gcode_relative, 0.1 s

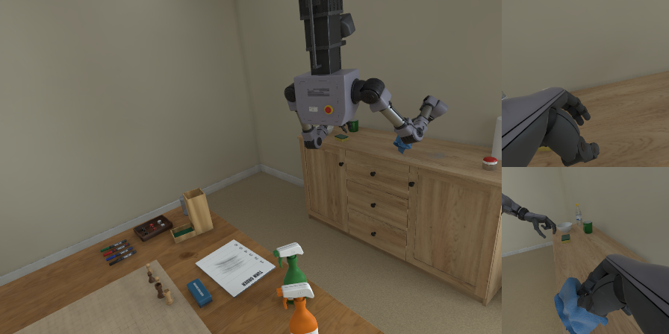R 500 -271 1006, -46 42 -78, 77 62 -12, 0, tips 15 41 124, 21 53 126, 5 49 126, -12 43 55, -28 40 51. L 540 144 986, 10 -44 -89, -99 7 -14, 40, tips 15 -19 124, 23 -75 125, 5 -74 125, -11 -40 66, -27 -38 59. Base. Camera -1523 -821 1737, 67 64 -39, 63 -76 -16

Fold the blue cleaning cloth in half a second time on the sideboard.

T1 G91 G1 X-5.3 Y-1.3 Z0.5 A1.6 B1.4 C-3.3 S0.0
T2 G91 G1 X0.0 Y0.0 Z0.0 A0.0 B0.0 C0.0 S40.6
